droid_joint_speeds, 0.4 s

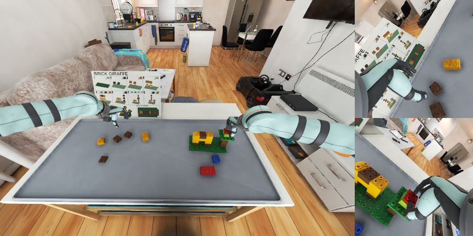R joints 74 74 -67 113 71 -74 95, 559 -243 119, 1 7 -100, 99 -10 1, 16, tips 14 19 91, 14 58 92, 5 37 55. L joints 86 74 -83 91 95 -45 32, 622 282 123, 0 0 -100, -93 37 0, 55, tips 12 -5 104, 18 -73 106, 3 -74 105. Torso joints 185. Base. Head 0 31. Camera 187 0 553, 73 0 -68, 0 -100 0

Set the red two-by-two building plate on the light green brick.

[0.02, 0.02, 0.01, 0.02, 0.03, -0.02, 0.00, 0.74, 0.001, -0.013, 0.003, -0.002, 0.020, 0.003, 0.000, 0.000, 0.000, 0.00, 0.01, 0.00, 0.01, -0.01, 0.00, 0.01, 0.31, 0.000, 0.000, 0.000, 0.000, 0.000, 0.000, 0.000, 0.000, 0.000, 0.000, 0.000, 0.000, 0.000, 0.00, 0.00]
